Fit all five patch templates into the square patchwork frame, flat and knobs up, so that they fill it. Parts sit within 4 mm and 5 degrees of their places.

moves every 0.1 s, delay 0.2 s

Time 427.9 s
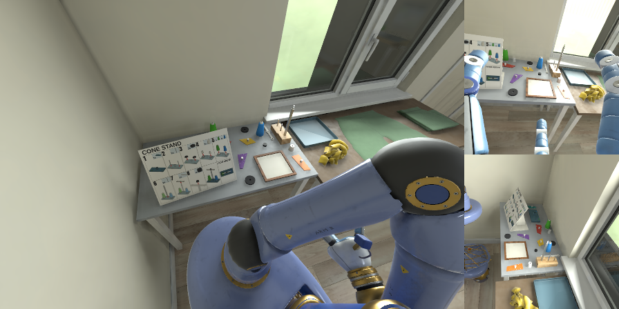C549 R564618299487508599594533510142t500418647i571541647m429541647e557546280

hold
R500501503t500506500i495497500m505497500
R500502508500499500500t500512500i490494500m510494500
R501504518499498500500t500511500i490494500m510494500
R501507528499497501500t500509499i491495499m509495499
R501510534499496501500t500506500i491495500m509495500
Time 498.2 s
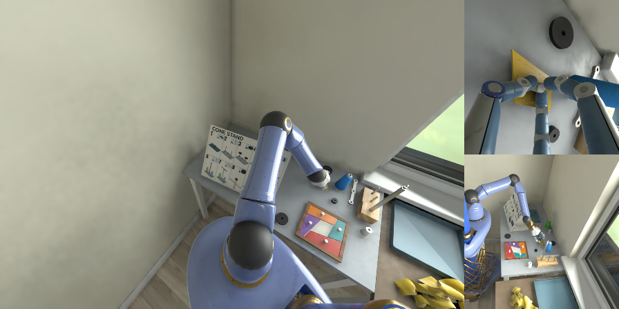C549 R621694373555576536579467449011t500485646i510506645m488507645e533587353

Re499499500
hold
hold
R500494497500498500500
R499488493500495500500t500502499i500499499m502497499
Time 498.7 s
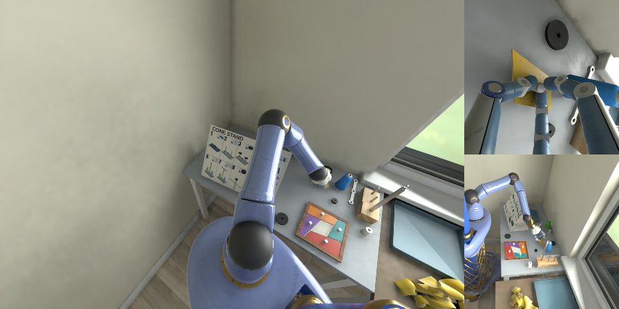C549 R621692373555575536579467449011t500485646i510506645m488507645e531585353

R497484482501490500500
R494484472501485499500i501500500e509488491
R493486467501482499500m502497499e514492491
R492490467501481500500t500503499i499500500e519495491
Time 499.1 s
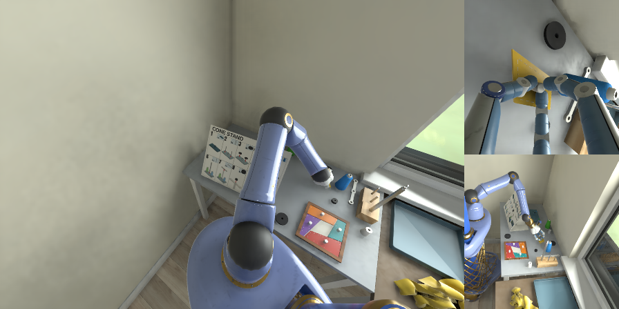C549 R620688369552575540583467455011t500485646i510505644m488507646e532581351

R493494468500482500500
R494496468500481500500m503496498
R495497470501481499500t500503499
R495497471501481500500
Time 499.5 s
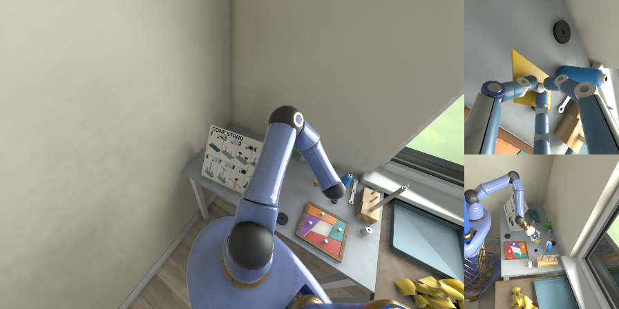C549 R616683356541575552591466477012t500485646i510506644m488507646e538579347

R495498472501481500500
R495499471501482500500e528510488
R495500471501482500500e528513488
R494500471501481500500
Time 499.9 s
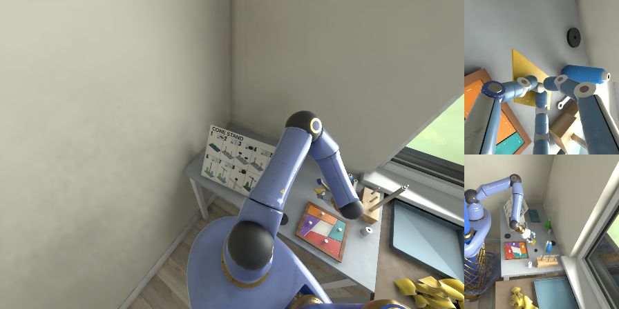C549 R613682344526574562594466502011t500485646i510506644m488507646e550580342

R494501470501481500500
R494502470501481500500
R494504469501481500500
R494506468501482500500
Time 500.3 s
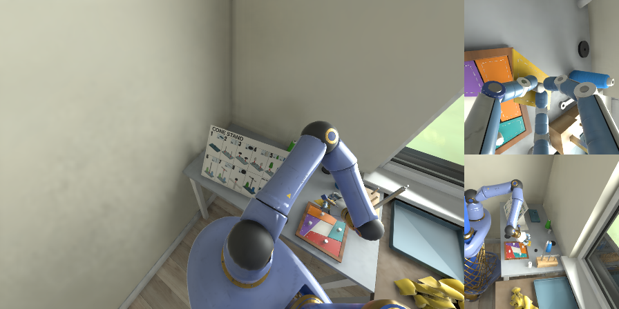C549 R610682332509574567590465526011t500485646i510506644m488507646e561585336

R493509467501482500500
R493512469501483500500e525512475
R495514478501488500500e519509479
R497513488501492500500e511509489
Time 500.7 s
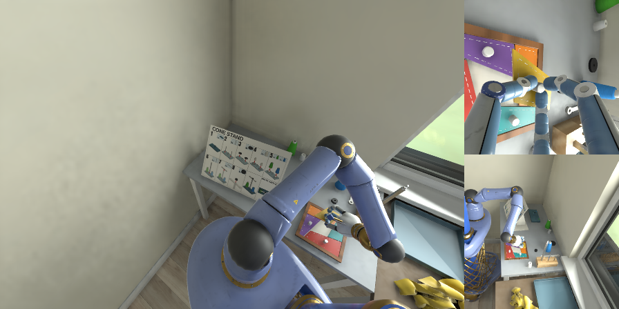C549 R606685319491573568580465549011t500485646i510506644m488507646e572592329

R499508496
R500503499
hold
hold
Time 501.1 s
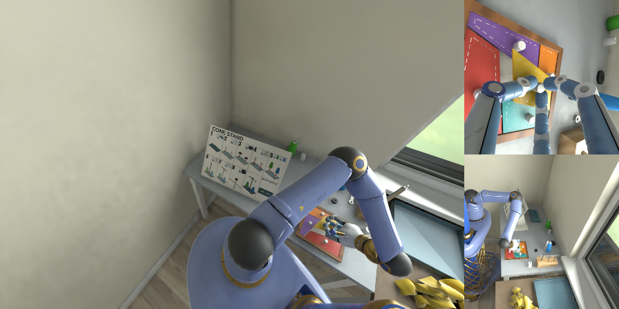C549 R604690312482572567573464559011t500485646i510506644m488507646e578595322

R498506499496501500500
R497511497494501500500
R497513497
R499510498
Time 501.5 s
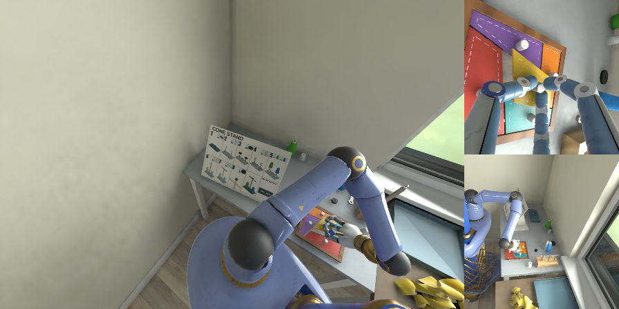C549 R604692312482574564573466559011t500485646i510506644m488507646e577596323

R500507499499501500500m503497499
R500505500
R500504501
R500504500
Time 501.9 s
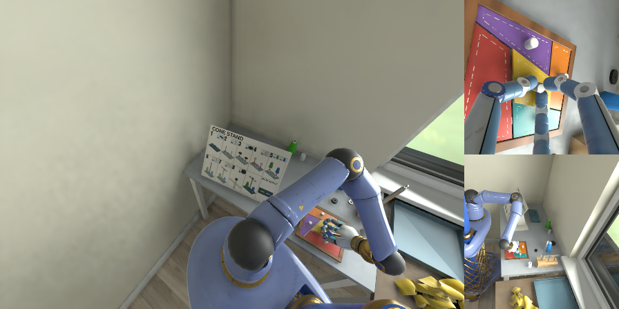C549 R604696311482576563574468559011t500485646i510506644m488507646e577598324

R500504500
R500504500
R500503500
R500503500t500503499i499499500m504497498
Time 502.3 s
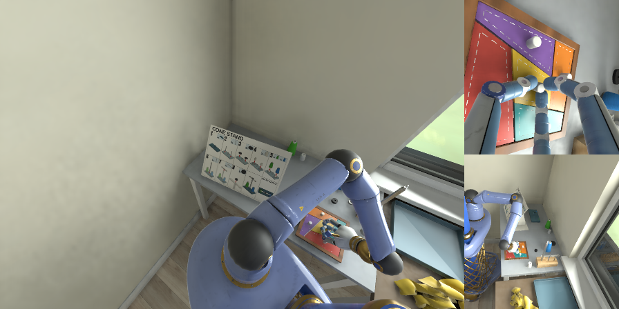C549 R604698311482576563574468559011t500485646i510506644m488507646e578599324

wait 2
R500501501
R500500502
hold
R500501502
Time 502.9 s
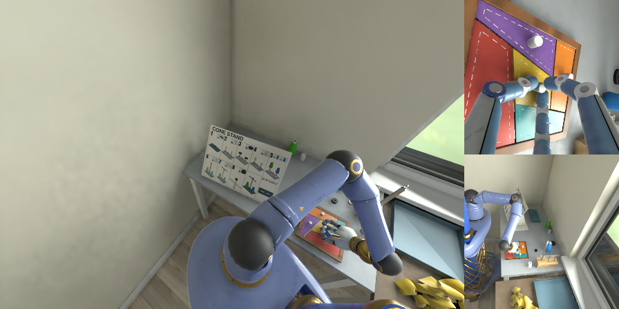C549 R604698311482576563574468559011t500486646i510506645m489508646e578600324

R500501502
R500502501
hold
R499500498i499501500m502496498
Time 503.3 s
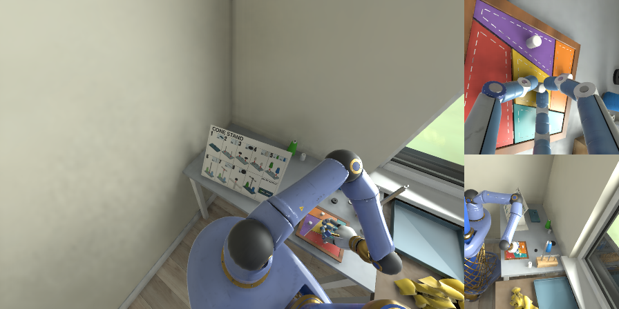C549 R604698312482576563574468559011t500485646i510506645m489508646e578600324

hold
hold
hold
Rt500501499m501498499
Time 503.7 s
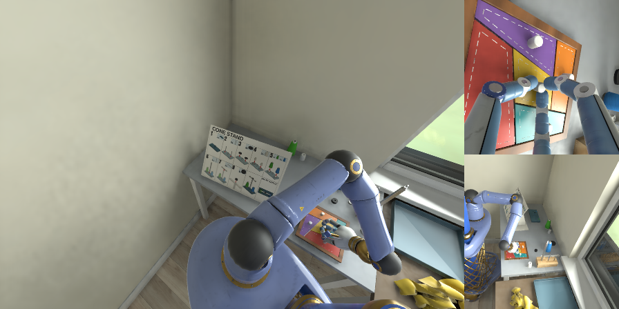C549 R604698311482576563574468559011t500485646i510506645m488508646e578600324

Rt500500501i500499500m501500500
Rt500499500i501500500m499500500
Rt500498500i502501500m498501500
Rt500497500i503502500m497501500
Rt500497500i503502500m497501500
Rt500497500i504502500m497502500
Rt500497500
Rt500497500
Rm499500500
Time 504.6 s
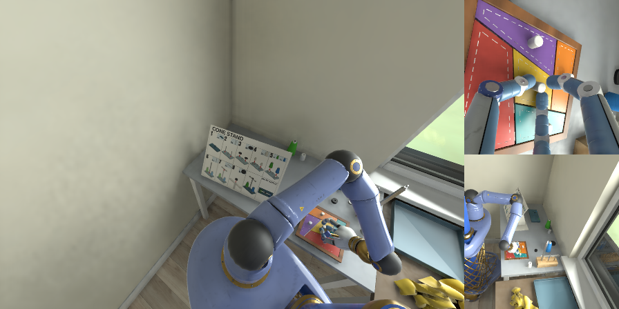C549 R604698311482576563574468559020t500482646i514508645m484510646e578600324

Rt500497500
Rt500498501
Rt500498501
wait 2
R500497500t500491501i506504501m494503500
R500491500t500483501i512507501m489506500
R500481499t500481500i516509501m485508500
R501471498t500490500
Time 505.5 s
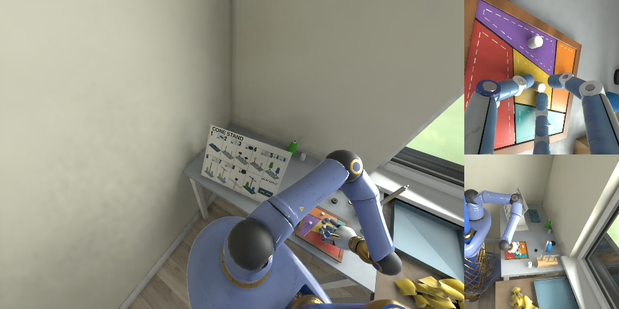C549 R604698311482576563574468559025t500478646i516510645m482511646e578600324

R503462494e493477499
R504458489t500501500e494477496
R504457487
R504461487
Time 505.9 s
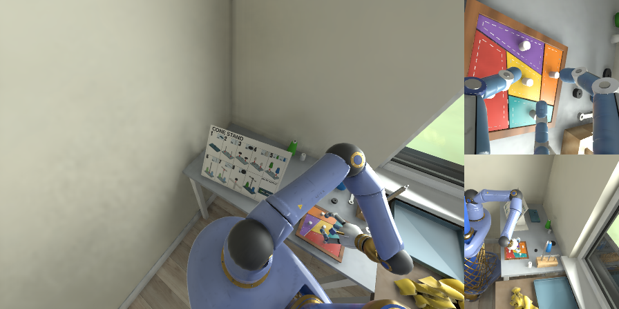C549 R604687310483576562574468559058t500462647i531518646m469518646e575592324

R503470490
R502481493501499501500
R501491497
R501497499500499500500
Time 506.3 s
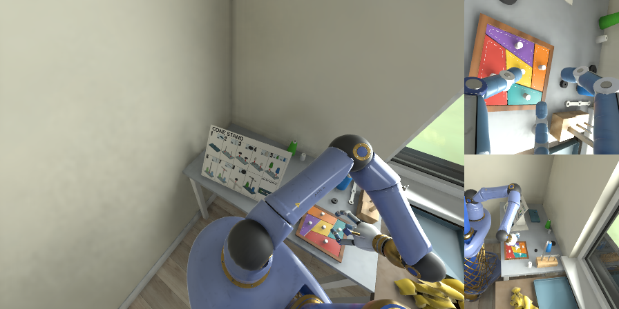C549 R605671305483576562574468559059t500462647i532519646m468519646e573582321

R500500500
hold
hold
hold
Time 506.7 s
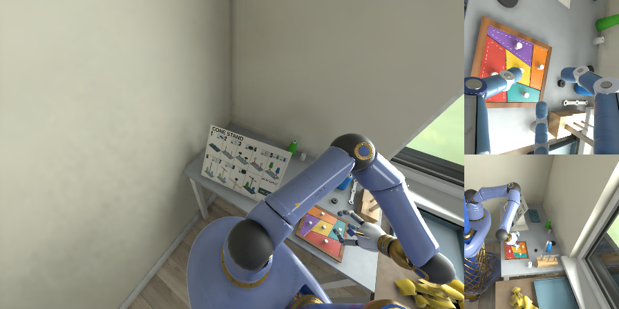C549 R606668304482576563573468560059t500462647i532519646m468519646e573581320

hold
hold
hold
hold
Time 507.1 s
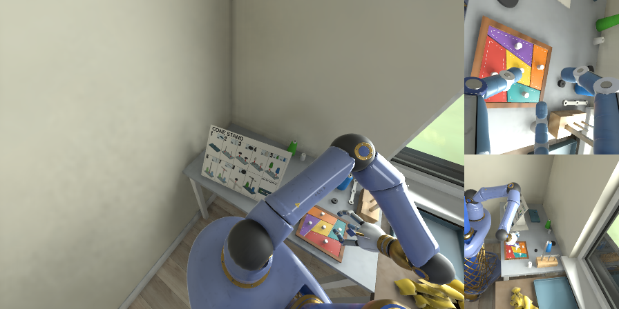C549 R606669304482576563573468560059t500462647i532519646m468519646e573581320

hold
hold
hold
hold
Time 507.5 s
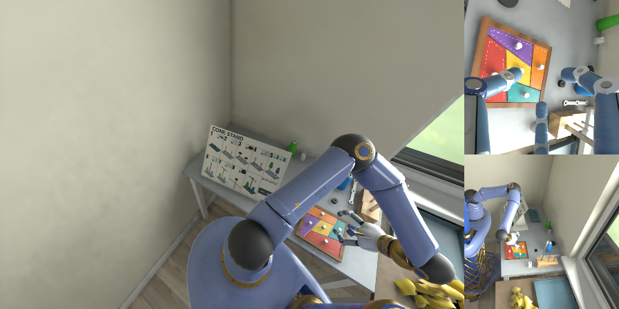C549 R606669304482576563573468560059t500462647i532519646m468519646e573581320

done
